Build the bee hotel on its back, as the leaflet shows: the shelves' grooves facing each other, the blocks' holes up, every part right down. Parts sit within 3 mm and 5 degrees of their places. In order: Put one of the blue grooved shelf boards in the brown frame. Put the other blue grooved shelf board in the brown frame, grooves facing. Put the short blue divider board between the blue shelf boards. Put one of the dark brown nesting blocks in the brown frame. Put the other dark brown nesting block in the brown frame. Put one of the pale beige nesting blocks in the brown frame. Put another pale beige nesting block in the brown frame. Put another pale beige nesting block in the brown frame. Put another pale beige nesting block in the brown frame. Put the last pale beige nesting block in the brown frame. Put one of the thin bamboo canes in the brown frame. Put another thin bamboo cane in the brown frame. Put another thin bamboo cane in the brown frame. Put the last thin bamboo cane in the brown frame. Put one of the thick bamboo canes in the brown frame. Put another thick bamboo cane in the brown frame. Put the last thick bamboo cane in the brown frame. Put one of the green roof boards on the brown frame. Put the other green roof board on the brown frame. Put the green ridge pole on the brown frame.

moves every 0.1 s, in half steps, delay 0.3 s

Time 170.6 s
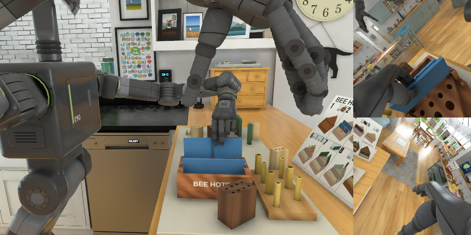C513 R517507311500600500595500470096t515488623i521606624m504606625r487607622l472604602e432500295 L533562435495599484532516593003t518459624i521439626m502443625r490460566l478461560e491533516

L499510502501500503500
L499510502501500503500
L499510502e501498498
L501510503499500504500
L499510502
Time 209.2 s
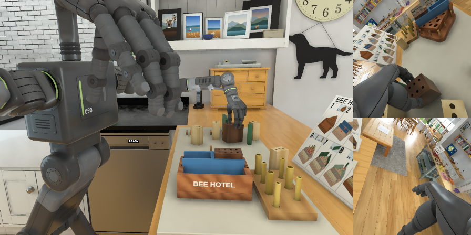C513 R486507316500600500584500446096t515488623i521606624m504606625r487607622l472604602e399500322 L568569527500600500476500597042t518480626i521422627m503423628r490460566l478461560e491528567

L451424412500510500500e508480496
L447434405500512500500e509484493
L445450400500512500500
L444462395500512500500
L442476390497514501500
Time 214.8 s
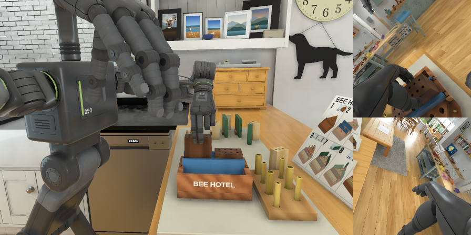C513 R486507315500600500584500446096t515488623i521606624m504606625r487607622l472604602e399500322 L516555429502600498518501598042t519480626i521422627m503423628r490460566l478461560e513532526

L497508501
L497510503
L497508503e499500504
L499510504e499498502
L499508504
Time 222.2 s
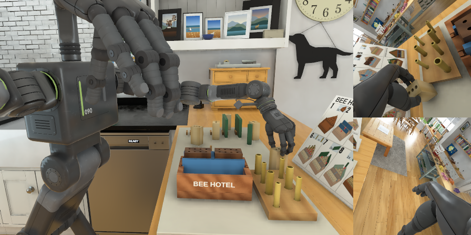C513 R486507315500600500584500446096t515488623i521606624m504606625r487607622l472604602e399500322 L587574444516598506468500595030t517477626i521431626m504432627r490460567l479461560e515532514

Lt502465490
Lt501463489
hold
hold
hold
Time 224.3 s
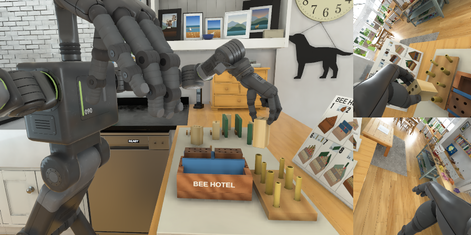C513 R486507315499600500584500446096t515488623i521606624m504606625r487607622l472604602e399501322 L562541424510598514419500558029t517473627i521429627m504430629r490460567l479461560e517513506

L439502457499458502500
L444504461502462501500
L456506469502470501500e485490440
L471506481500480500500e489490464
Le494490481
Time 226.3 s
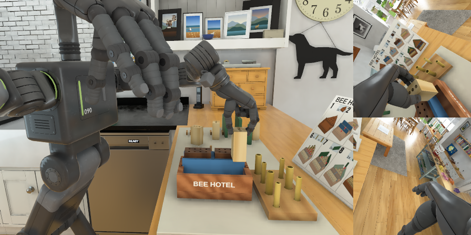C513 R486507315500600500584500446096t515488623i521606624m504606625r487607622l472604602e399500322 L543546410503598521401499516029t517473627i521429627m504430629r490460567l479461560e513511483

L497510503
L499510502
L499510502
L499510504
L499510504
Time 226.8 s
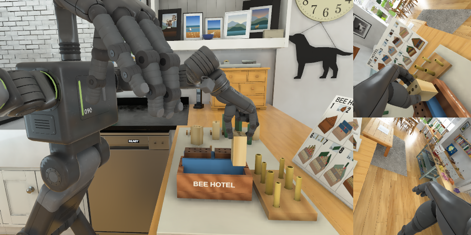C513 R486507315500600500584500446096t515488623i521606624m504606625r487607622l472604602e399500322 L543549410502598521401499516029t517473627i521429627m504430629r490460567l479461560e513513483

L498510506
L498510506
L498510506
L499510504
L499510504
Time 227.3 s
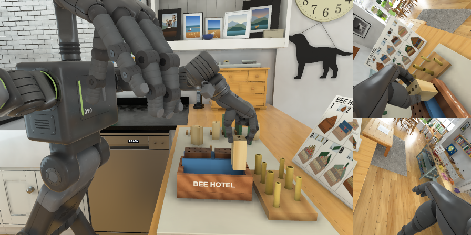C513 R486507315500600500584500446096t515488623i521606624m504606625r487607622l472604602e399500322 L543552410502598521401499516029t517473627i521429627m504430629r490460567l479461560e513515483

L499510504
L499510504
L499510504
L499510504
L499510502
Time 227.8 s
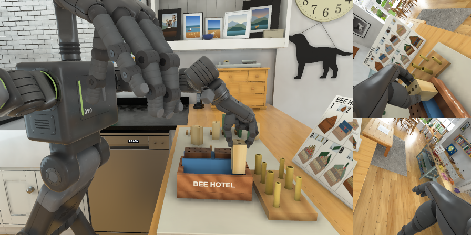C513 R486507315500600500584500446096t515488623i521606624m504606625r487607622l472604602e399500322 L543555410502598521401499516029t517473627i521429627m504430629r490460567l479461560e514516484

L501510503
L502510501
L501510503e499500496
L499510502e499496496
L499508502e499498496
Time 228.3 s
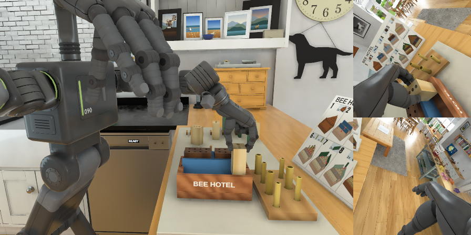C513 R486507315500600500584500446096t515488623i521606624m504606625r487607622l472604602e399500322 L543558410502598521401499516029t517473627i521429627m504430629r490460567l479461560e513518484

L499508502e499506497
L499510502
L499510504
L499510504
L499510504
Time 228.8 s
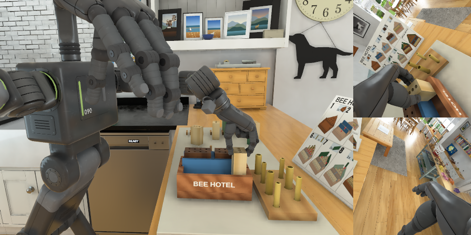C513 R486507315500600500584500446096t515488623i521606624m504606625r487607622l472604602e399500322 L543561410502598521401499516029t517473627i521429627m504430629r490460567l479461560e513519484

L499510502
L499512502
L499510502
L499510504
L499510504
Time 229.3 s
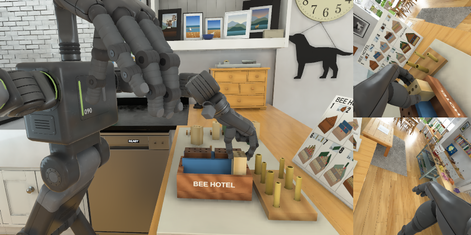C513 R486507315500600500584500446096t515488623i521606624m504606625r487607622l472604602e399500322 L543565410502598521401499516029t517473627i521429627m504430629r490460567l479461560e513521484

L499512504
L499508502
L499504502
hold
hold
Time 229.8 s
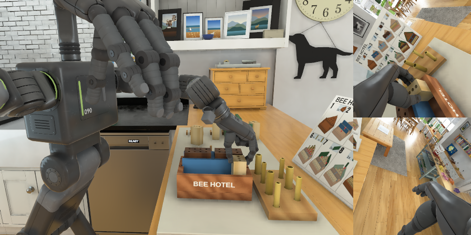C513 R486507315500600500584500446096t515488623i521606624m504606625r487607622l472604602e399500322 L543567410502598521401499516029t517473627i521429627m504430629r490460567l479461560e513522484

hold
Lt497497498i500509498m501510497
L499500504t500499500i500502500m500502500
Lt501500500i500499500m500499500
Lt501498500i500496500m499497500
L497498503t500499500i500496500m500497500
Lt500501500i499497500m500497500
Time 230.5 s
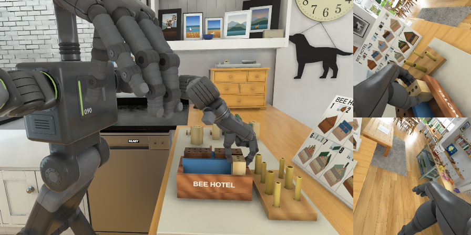C513 R486507315500600500584500446096t515488623i521606624m504606625r487607622l472604602e399500322 L544567410503598521401499516032t516477627i521430627m504431629r490460567l479461560e513522484

Lt499506498i500495499m501495498
L499494502t499509498i501492499m501493498
L499480502t499510498i502490499m502492497
L497464508500502500500t499506499i502495499m502496498
L493460525499512502500i502500500
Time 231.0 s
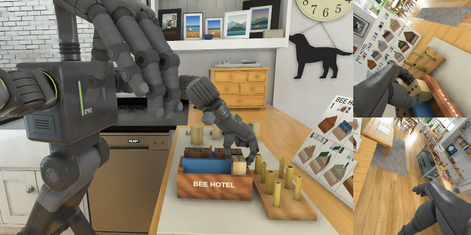C513 R486507315500600500584500446096t515488623i521606624m504606625r487607622l472604602e399500322 L543567410502598521401499516040t517479626i521424626m504425628r490460567l479461560e513522484

L491468550497524501500t499500500i501503500
L488480570496534501500e520490598
L484488579496538501500e515500614
L483492583495542502500e507502617
L483496583497542503500
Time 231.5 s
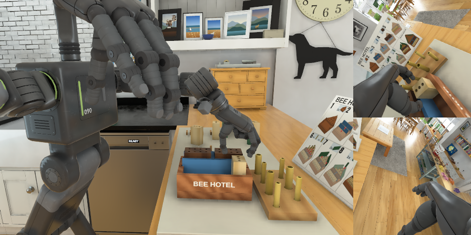C513 R486507315500600500584500446096t515488623i521606624m504606625r487607622l472604602e399500322 L542560417505598519404499529053t515487625i524419626m506419625r490460567l479461560e516520495

L484496581497542503500
L484496581497542503500
L486496582497542503500
L486498582497540503500
L485498584497540503500
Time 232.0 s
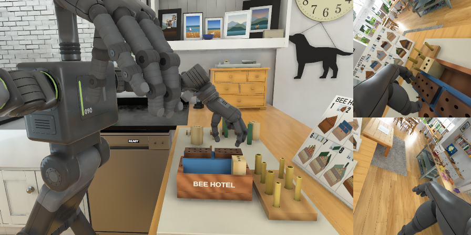C513 R486507315500600500584500446096t515488623i521606624m504606625r487607622l472604602e399500322 L539559434509599514418499558052t515487625i524419626m506419625r490460567l479461560e515521524

L485498584496542505500
L486498582496542505500
L486498582497542503500
L484498581499542504500
L486498582499542504500
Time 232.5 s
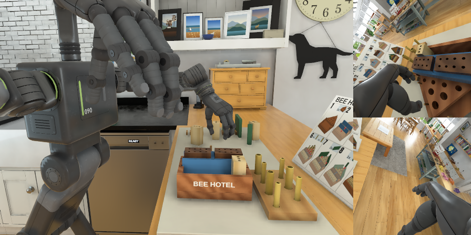C513 R486507315500600500584500446096t515488623i521606624m504606625r487607622l472604602e399500322 L535559455510599507446500584052t515487625i524419626m506419625r490460567l479461560e505522550

L486498580498540506500
L488500583498542506500
L486498582499542504500
L486498580501542504500
L486498580501542504500
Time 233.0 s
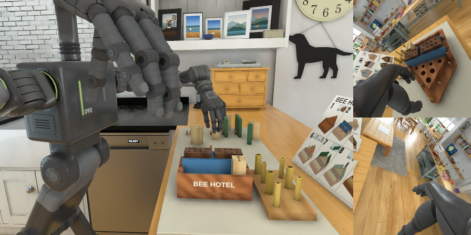C513 R486507315500600500584500446096t515488623i521606624m504606625r487607622l472604602e399500322 L532559475509600502477500597052t515487625i524419626m506419625r490460567l479461560e492521567

L486502580500544506500
L486504580501542504500
L487504578501542504500
L487506578502542505500
L486508580502542505500
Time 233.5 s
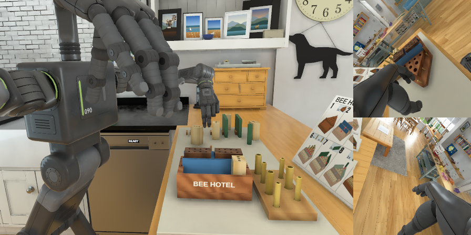C513 R486507315500600500584500446096t515488623i521606624m504606625r487607622l472604602e399500322 L528560494506600499513500599052t515487625i524419626m506419625r490460567l479461560e482520575

L484512579502542505500
L487514578502542505500
L488514574503540503500
L488516568503536503500
L491520550503528503500
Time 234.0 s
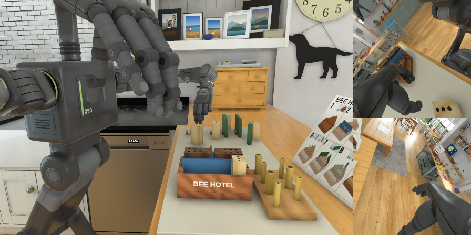C513 R486507315500600500584500446096t515488623i521606624m504606625r487607622l472604602e399500322 L525561511502600498542500591052t515487625i524419626m506419625r490460567l479461560e477519578

L494524530503518503500
L498518512
hold
hold
L498498499
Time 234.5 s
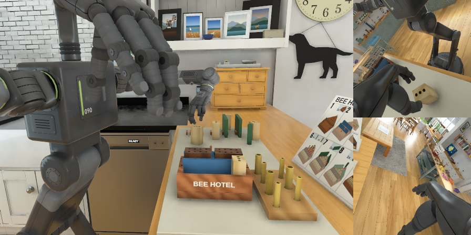C513 R486507316500600500584500446096t515488623i521606624m504606625r487607622l472604602e399500322 L523566523500600500563501578052t515487625i524419626m506419625r490460567l479461560e476519578

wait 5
L501498498
hold
hold
hold
L500512500
L500526500499500497500
L500536500e497498503
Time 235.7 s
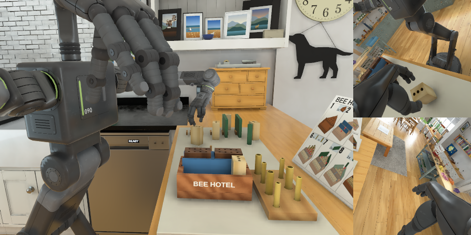C513 R486507315500600500584500446096t515488623i521606624m504606625r487607622l472604602e399500322 L523567523500600500563500578052t515487625i524419626m506419625r490460567l479461560e477520578

L500532500e500498500
L500518500e500498500
hold
hold
hold
